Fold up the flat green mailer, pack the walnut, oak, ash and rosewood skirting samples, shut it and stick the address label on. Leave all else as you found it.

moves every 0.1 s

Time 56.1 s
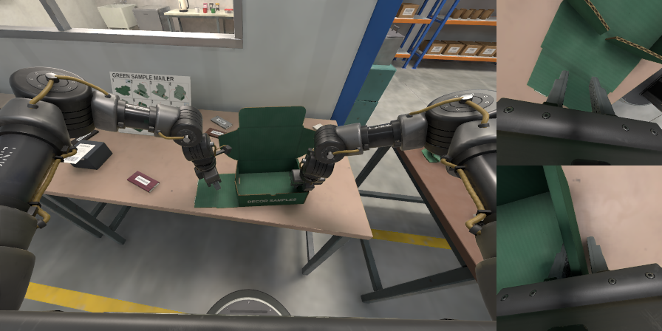C548 R550650356500595531600499505026e601550322 L470641352511599512534507406034e410543327 E501548

L541502506499529500500
L543502505499522499500e538497506
L542501504499513498500e534499504
L537501504500505498500
L529501504500502498500
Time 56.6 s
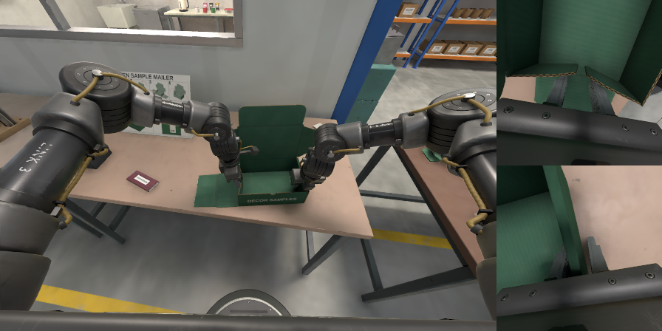C548 R550649356500595531600499505026e601550322 L489641354516599507507506400034e428542329 E501548

L520501503
L503501501500500498500
L486501500500499497500
L472501500500500497500
L466501500500500496500
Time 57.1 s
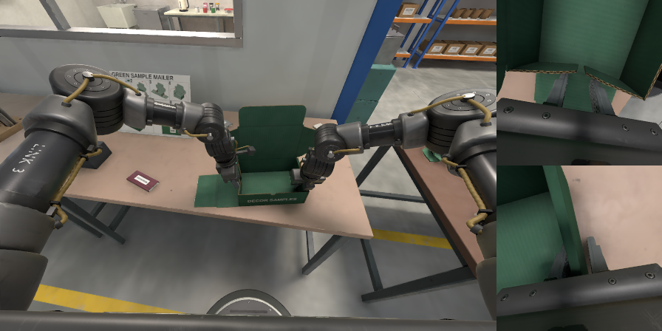C548 R550649356500595531600498505026e601550322 L486640353520598507506506400034e424543329 E501548

L469500501500500496500
L477500500
L488501501499500499500
hold
hold
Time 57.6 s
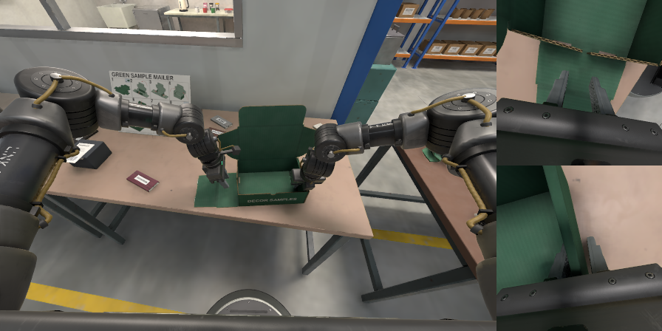C548 R550649356500595531600499505026e601550322 L478640353524597507506505400034e411543327 E501548

hold
R501512503 L492501500500491501466
R501514503 L482501499499480502500
L473502499497470503500
L468503499496464504500
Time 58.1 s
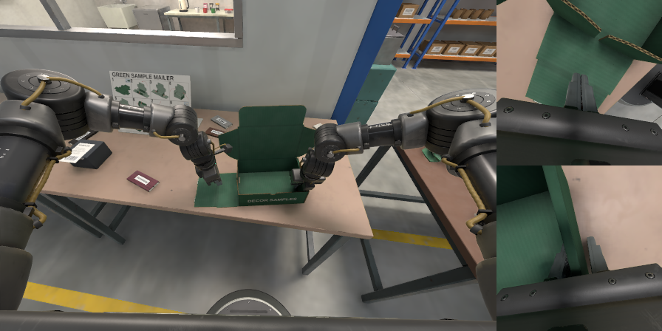C548 R551649356500595531600499505026e601550322 L471640352519598511532504405000e407544326 E501548

L466504500495460503500e484500495
L466505500494459503500e485500495
L467506500493460502500e486503495
L469507501493460502500
L470510502492461502500
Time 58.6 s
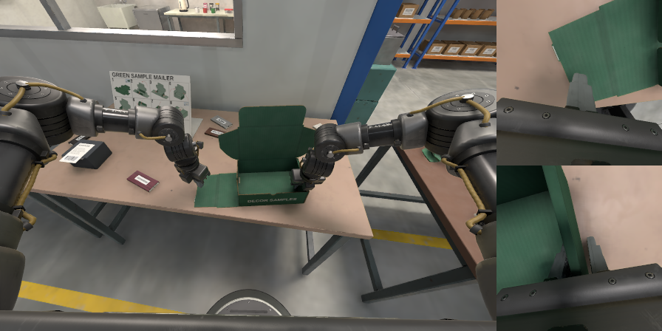C548 R550649356500595530600499505026e601550322 L451643351506599509591498459000e399545323 E501548

L473515502492465503500
L479519503493472503500
L486519503495481503500
L494512502497491502500
L499505502499497501500
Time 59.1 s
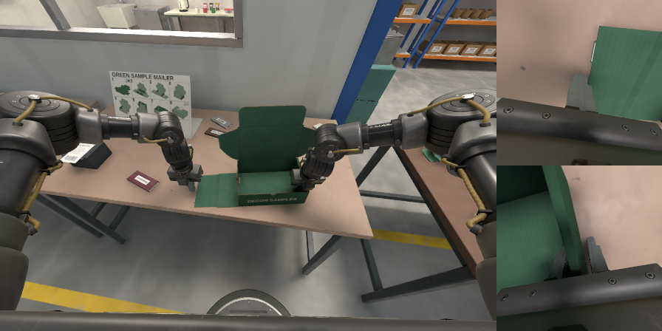C548 R550649356500595530600499505026e601550322 L442650351500600500600500496000e398552323 E501548

hold
hold
L501505503
L502509504
L507507503
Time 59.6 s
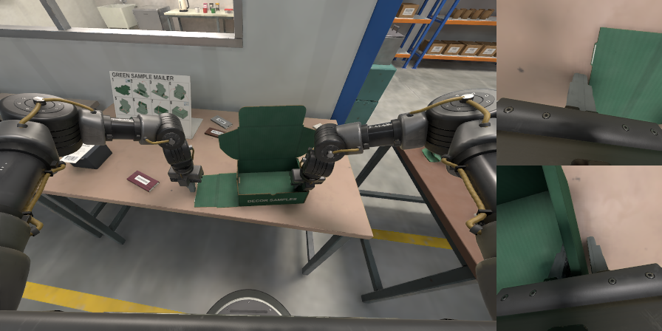C548 R550649356500595531600499505026e601550322 L443652351500600500600500496000e398553323 E501548

L513503503
L513499503
L508493503
R502514504 L509487503506501498500
L511484502512500498500
